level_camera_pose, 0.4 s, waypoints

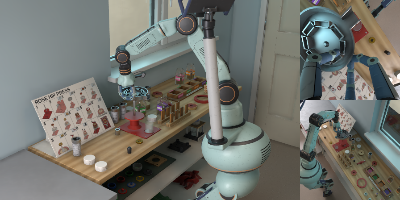R -99 832 1991, 12 98 16, -28 18 -94, 20, tips 0 -36 146, 6 7 142, -6 6 143. Base. Camera 1041, 0 39 92, 100 -1 0
R475708748512598516472518406020t500500500i500500500m500500500 B500500500

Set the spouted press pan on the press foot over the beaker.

R475724748512598516472519406006t500533485i496480492m504480491
